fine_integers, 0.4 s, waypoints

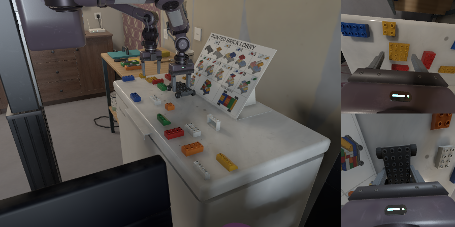R 541 -39 43, 0 0 -100, -100 4 0, 63. L 503 234 45, -1 0 -100, 100 -2 -1, 76. Base. Camera 6 -997 475, 40 79 -46, 89 -45 0
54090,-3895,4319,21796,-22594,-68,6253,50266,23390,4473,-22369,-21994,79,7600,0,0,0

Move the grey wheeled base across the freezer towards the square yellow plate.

54085,-3453,3966,21997,-22383,-45,5200,50180,23345,4445,-22346,-22014,79,7600,-19,18,-2
